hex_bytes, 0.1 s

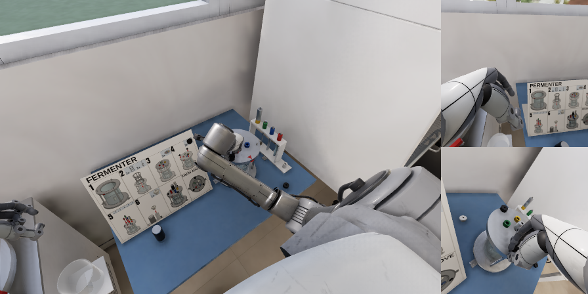R 38 647 535, -1 100 1, 49 0 87, 12, tips 16 37 133, 24 52 130, 9 77 137, -11 46 61. L -434 496 208, 40 82 41, 72 0 -70, 18, tips 16 -27 122, 18 -75 123, 7 -47 80, -11 -43 71. Base. Head -34 48. Camera 1618, 0 75 67, 100 -1 0

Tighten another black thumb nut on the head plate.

800800800800800800A8C8007F280180284E8097FD7E67FF80080380C7FD8037FD800800800D4F800800800800800800800800800800800800800800800800800
